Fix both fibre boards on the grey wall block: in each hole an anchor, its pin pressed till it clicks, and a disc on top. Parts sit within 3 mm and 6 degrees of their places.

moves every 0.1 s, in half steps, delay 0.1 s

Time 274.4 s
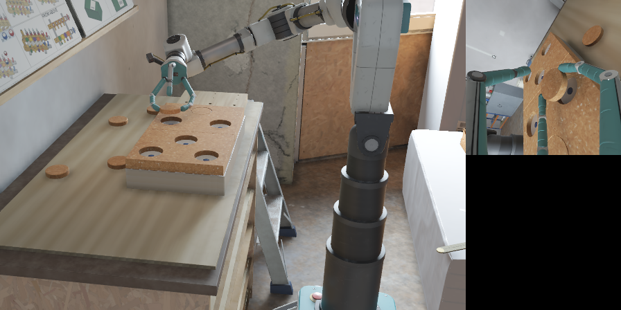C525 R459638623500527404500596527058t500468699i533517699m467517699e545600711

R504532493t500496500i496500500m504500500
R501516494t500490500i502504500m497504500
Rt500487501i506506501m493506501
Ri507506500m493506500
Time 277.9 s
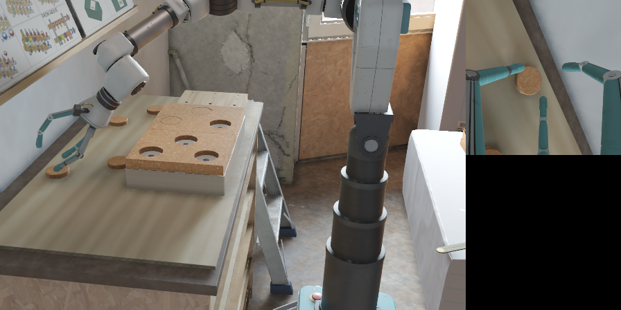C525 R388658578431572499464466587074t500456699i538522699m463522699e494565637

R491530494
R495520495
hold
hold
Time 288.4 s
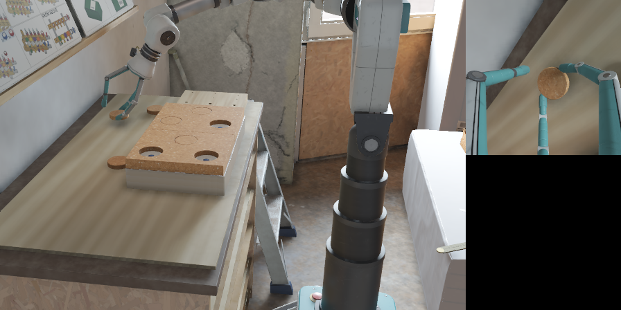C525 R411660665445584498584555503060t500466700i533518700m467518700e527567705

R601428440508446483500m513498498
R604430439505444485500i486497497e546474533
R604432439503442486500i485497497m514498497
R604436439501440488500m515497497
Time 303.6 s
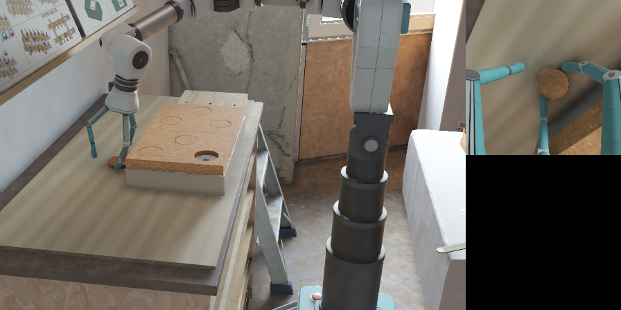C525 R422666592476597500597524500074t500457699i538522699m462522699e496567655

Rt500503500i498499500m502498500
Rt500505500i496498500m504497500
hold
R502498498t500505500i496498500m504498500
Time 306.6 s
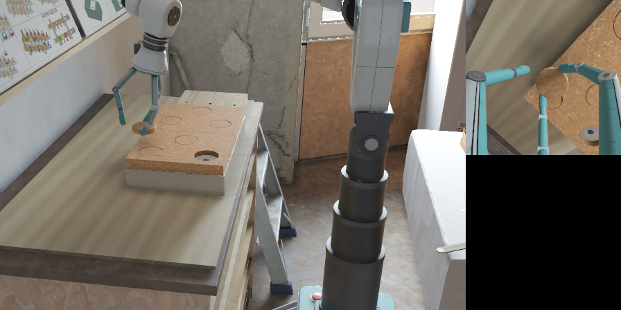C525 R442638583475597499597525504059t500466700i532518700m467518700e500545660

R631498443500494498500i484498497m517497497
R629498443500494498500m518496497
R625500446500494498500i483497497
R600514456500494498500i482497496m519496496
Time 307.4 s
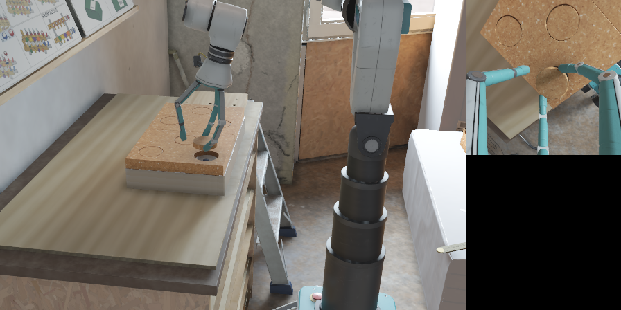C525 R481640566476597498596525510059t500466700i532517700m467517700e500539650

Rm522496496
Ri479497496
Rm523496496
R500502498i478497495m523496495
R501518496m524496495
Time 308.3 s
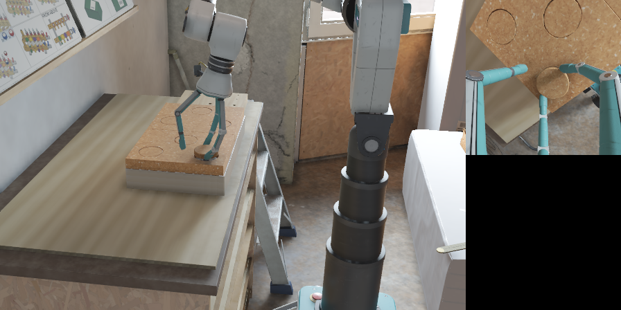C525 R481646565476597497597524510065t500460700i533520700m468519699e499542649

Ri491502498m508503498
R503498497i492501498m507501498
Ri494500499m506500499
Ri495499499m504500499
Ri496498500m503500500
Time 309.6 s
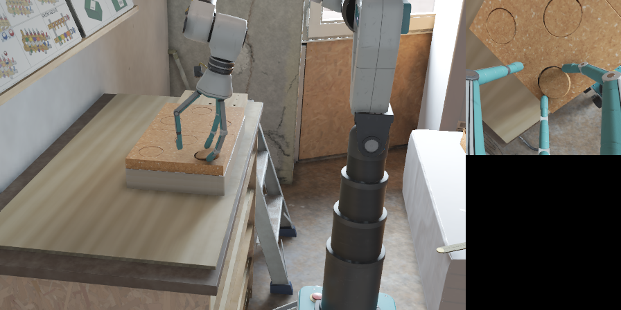C525 R481646565476597497597524510074t500454700i536523699m464523699e498542649

Ri503501500
hold
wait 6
R502480498498510498500e505486507
R504464499495524495500t500503500i498499500m502498500
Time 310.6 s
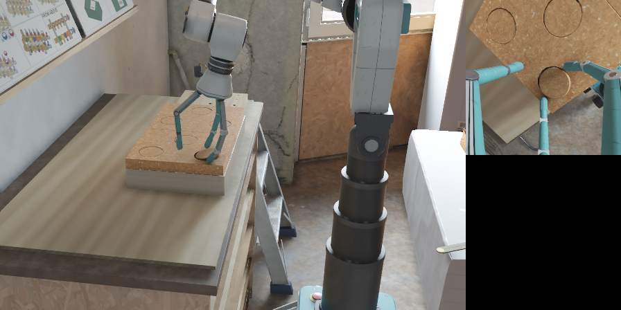C525 R481646565476597497597524510080t500454700i540523700m460523699e498542649

R506466499492544488500t500507499i492495499m508495499
R508482500489562483500t500502500i498499500m502499500
R510498500490574479500
R508502500492578480500
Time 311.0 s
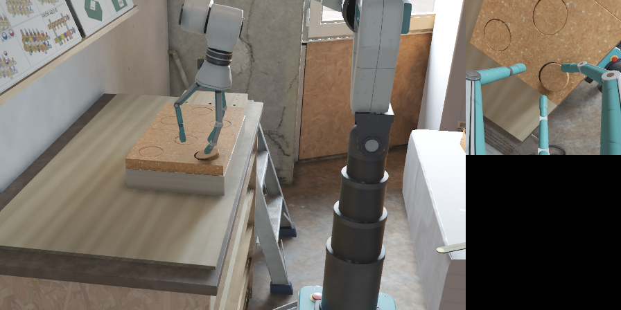C525 R482642565480598498598520493069t500459699i535520699m465520699e499540650

R510502500495578478500
R510502500496576479500
R508502500498566483500
R506500499499552487500
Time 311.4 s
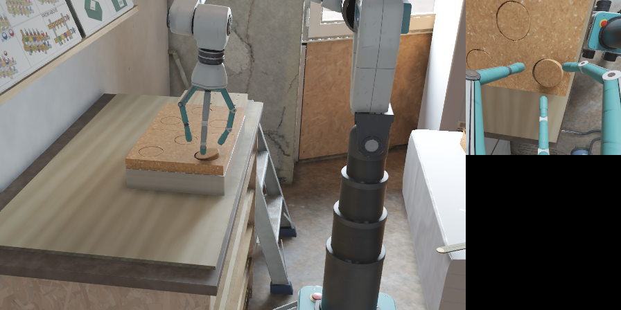C525 R485642566492600499585506448074t500457700i538522700m463522699e498544650

R506500499500532492500
hold
hold
hold
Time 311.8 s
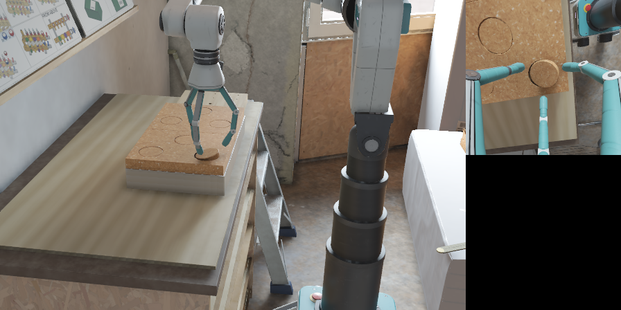C525 R486643566500600500566500425074t500457700i538522700m463522699e498545651

R501514494e499500496
R501528494e496510491
R497530493
R493522492
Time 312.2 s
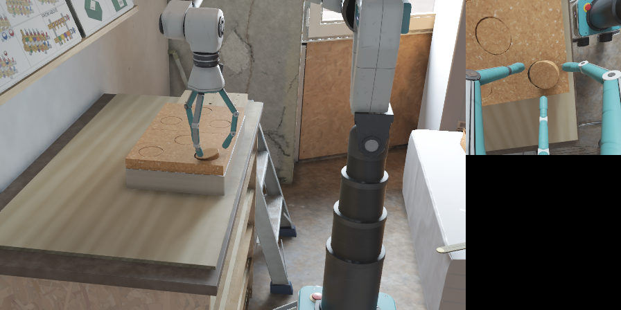C525 R486644566500600500566499424074t500457700i538522700m463522699e498545650

R489510494
R489502494
hold
hold
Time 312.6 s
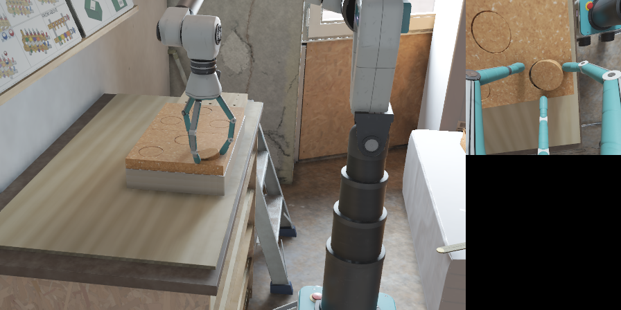C525 R485648565500600500566500425074t500457700i538522700m463522699e497547649

R500498498
hold
hold
hold
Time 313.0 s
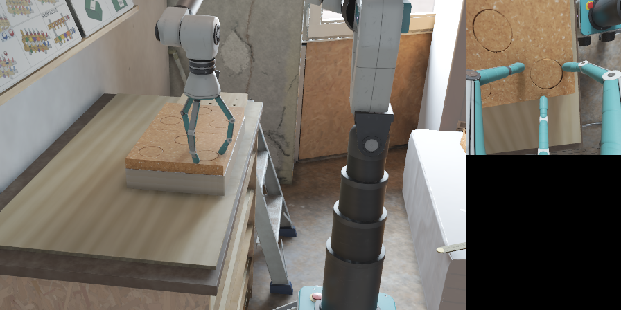C525 R484648565500600500566500425074t500457700i538522700m463522699e497547648

R509466498
R517428496t500497500i502501500m497501500
R532388493t500492500i507504500m492504500
R549370492t500487500i511506500m489506500
R549378492
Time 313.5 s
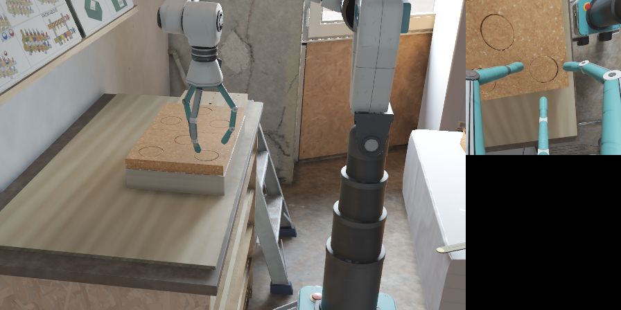C525 R486638565500600499566500425080t500453700i540523700m460523699e499542650

R543402493t500495500
R526440493
hold
R505492497
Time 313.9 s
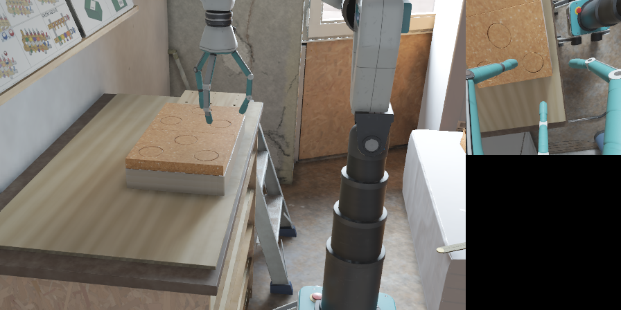C525 R493621564500600499566500425100t500443700i549528700m452528699e502531651

hold
hold
hold
hold
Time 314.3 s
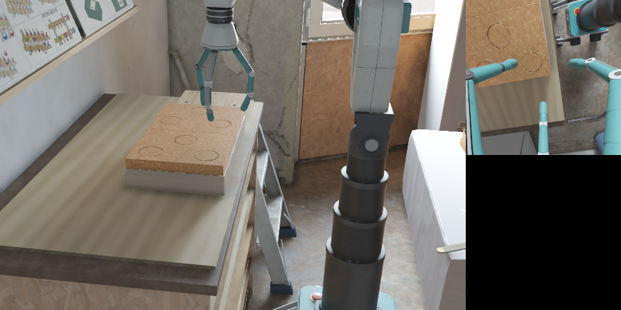C525 R494619564500600500566500425100t500443700i549528700m452528699e503531651

hold
hold
hold
hold
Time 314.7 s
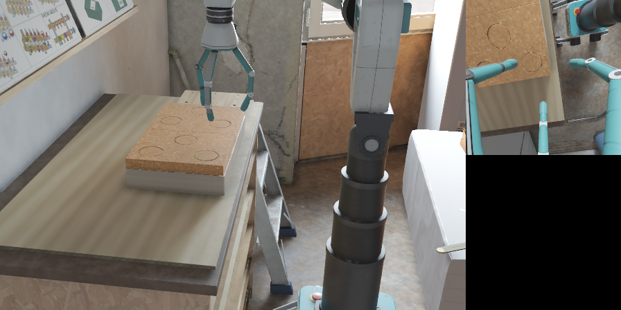C525 R494619564500600500566500425100t500443700i549528700m452528699e503531651

hold
hold
hold
hold
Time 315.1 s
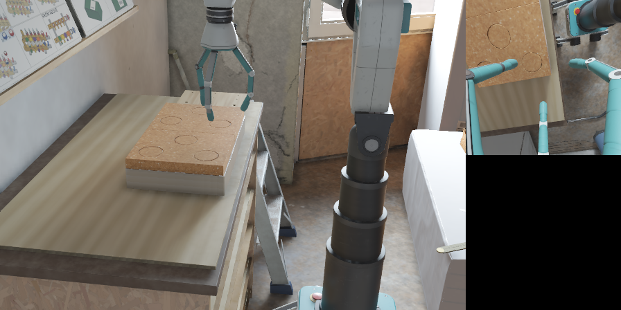C525 R494619564500600500566500425100t500443700i549528700m452528699e503531651

done
